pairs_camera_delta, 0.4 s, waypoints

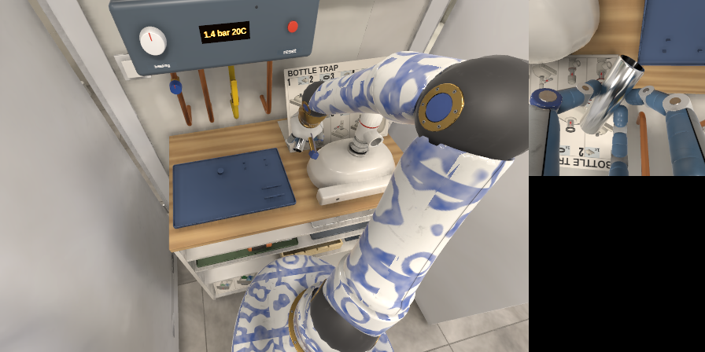R 113 -126 771, -2 15 99, -94 -34 3, 26, tips 0 -28 146, 12 13 143, -13 13 143. Base. Camera 714, 0 -61 -80

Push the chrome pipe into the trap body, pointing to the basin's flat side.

position x=+87 y=+38 z=-29 rotation rx=-11.1 ry=-3.8 rz=-21.4 grip=-15 thumb thumb_x=+0 thumb_y=+13 thumb_z=-5 index index_x=-3 index_y=-8 index_z=-3 middle middle_x=+3 middle_y=-7 middle_z=-3 | base forward=+0 left=+0 turn_left=+0.0
